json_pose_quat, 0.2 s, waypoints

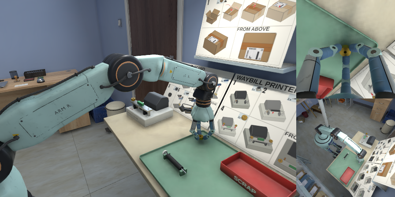R 632 -144 31, -1 -1 -100, 98 -22 -1, 19, tips 0 -18 146, 15 8 146, -15 10 146. Base. Camera 32 -499 488, 60 70 -37, 75 -67 -5
{"arm": {"position": [0.632, -0.144, 0.031], "rotation": [0.000, -0.781, -0.625, 0.006], "gripper": 0.019, "thumb": [0.000, -0.018, 0.146], "index": [0.015, 0.008, 0.146], "middle": [-0.015, 0.010, 0.146]}, "base": [0.000, 0.000, 0.000]}

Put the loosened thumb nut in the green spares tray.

{"arm": {"position": [0.633, -0.144, 0.027], "rotation": [-0.001, -0.780, -0.625, 0.002], "gripper": 0.004, "thumb": [0.000, -0.010, 0.143], "index": [0.007, 0.002, 0.142], "middle": [-0.007, 0.003, 0.142]}}
